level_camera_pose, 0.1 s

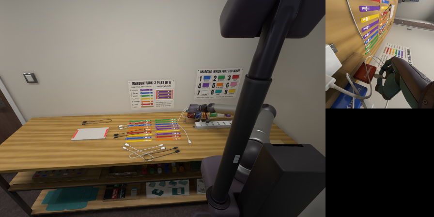R 245 706 1126, -6 51 86, -100 2 -8, 2, tips 16 35 106, 18 59 108, 6 45 63, -10 43 56, -22 42 51. Base. Camera 823, 0 52 85, 100 0 0
R561676532494551586400502492002t500500500i500500500m500500500r500500500l500500500 B500500500

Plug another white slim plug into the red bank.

R561676531494551586400502492000t505517491i504482487r500499500l501500500
